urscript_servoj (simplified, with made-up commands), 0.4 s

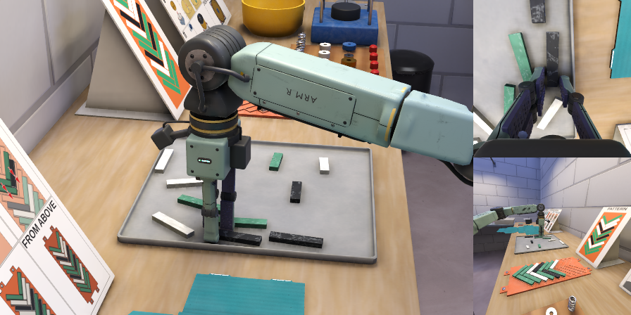R joints -71 104 83 86 76 98 -10, 722 247 25, 0 0 -100, 12 99 0, 21. Torso joints 543. Base. Camera 564 1111 586, 13 -88 -46, -99 -15 1
servoj([-1.2374, 1.8159, 1.4458, 1.5015, 1.3338, 1.7125, -0.1779])
rq_move(209)
set_torso([0.543])
set_base([0.000, 0.000, 0.0000])

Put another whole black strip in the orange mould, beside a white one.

rq_move(254)
